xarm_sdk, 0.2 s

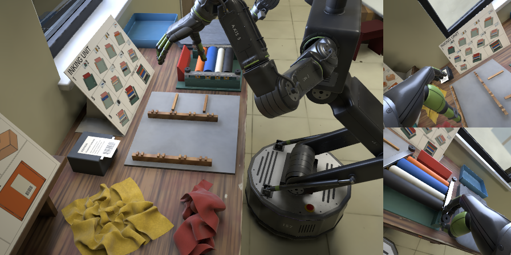R 367 -103 90, 0 1 -100, 99 11 0, 17, tips 14 30 124, 24 62 125, 6 62 125, -10 41 57, -22 41 51. L 401 446 329, 1 0 -100, -97 -25 -1, 96, tips 15 12 123, 21 -106 124, 4 -106 125, -13 -107 122, -28 -104 102. Base. Camera 53 1219 829, 29 -68 -67, -93 -36 -5
right.set_servo_cartesian([367.4, -102.9, 90.2, 179.9, -0.8, 96.2])
right.set_gripper_position(148)
right.move_thumb(14.4, 30.4, 123.9)
right.move_index(24.0, 61.9, 124.7)
right.move_middle(5.8, 62.3, 125.3)
right.move_ring(-10.2, 40.8, 56.9)
right.move_little(-21.5, 40.8, 51.2)
left.set_servo_cartesian([400.6, 446.2, 329.0, -179.6, 0.1, -75.4])
left.set_gripper_position(850)
left.move_thumb(15.0, 12.0, 123.1)
left.move_index(21.1, -105.6, 124.2)
left.move_middle(4.0, -106.2, 125.3)
left.move_ring(-12.5, -106.9, 121.5)
left.move_little(-28.1, -104.4, 102.2)
base.move(0.0, 0.0, 0.0)

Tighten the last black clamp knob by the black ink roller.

right.set_servo_cartesian([368.4, -102.1, 91.5, 180.0, -0.5, 71.2])
right.set_gripper_position(17)
right.move_thumb(16.6, 45.3, 118.9)
right.move_index(22.8, 55.5, 122.5)
right.move_middle(5.6, 53.6, 121.7)
right.move_ring(-10.3, 41.3, 56.5)
right.move_little(-21.1, 40.8, 51.0)
left.set_servo_cartesian([400.5, 446.6, 329.3, -179.6, 0.1, -75.4])
